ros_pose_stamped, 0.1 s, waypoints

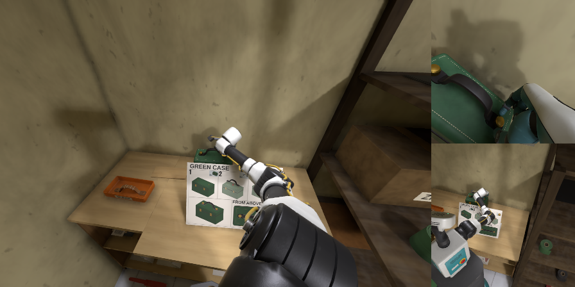R 413 -708 947, 1 0 -100, 56 -83 1, 13, tips 12 27 124, 17 65 125, 6 45 63, -10 41 57, -22 42 52. Base. Head -54 37. Camera 42 -78 1568, 47 -65 -60, -81 -58 0
pose: {position: {x: 0.4131, y: -0.7079, z: 0.9472}, orientation: {x: 0.956, y: 0.292, z: 0.003, w: 0.002}}
gripper: {position: 0.0133}
thumb: {thumb_x: 0.0123, thumb_y: 0.0269, thumb_z: 0.1235}
index: {index_x: 0.0168, index_y: 0.0652, index_z: 0.1247}
middle: {middle_x: 0.0064, middle_y: 0.0451, middle_z: 0.0631}
ring: {ring_x: -0.0101, ring_y: 0.0411, ring_z: 0.0570}
little: {little_x: -0.0219, little_y: 0.0417, little_z: 0.0515}
base: {forward: 0.0000, left: 0.0000, turn_left: 0.000}
head: {pan: -0.951, tilt: 0.641}

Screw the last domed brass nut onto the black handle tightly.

pose: {position: {x: 0.4128, y: -0.7073, z: 0.9583}, orientation: {x: 0.956, y: 0.292, z: 0.002, w: 0.002}}
gripper: {position: 0.0297}
thumb: {thumb_x: 0.0139, thumb_y: 0.0156, thumb_z: 0.1239}
index: {index_x: 0.0158, index_y: 0.0785, index_z: 0.1247}
middle: {middle_x: 0.0065, middle_y: 0.0437, middle_z: 0.0686}
ring: {ring_x: -0.0102, ring_y: 0.0403, ring_z: 0.0605}
little: {little_x: -0.0208, little_y: 0.0398, little_z: 0.0551}
base: {forward: 0.0005, left: -0.0001, turn_left: 0.000}
head: {pan: -0.945, tilt: 0.641}
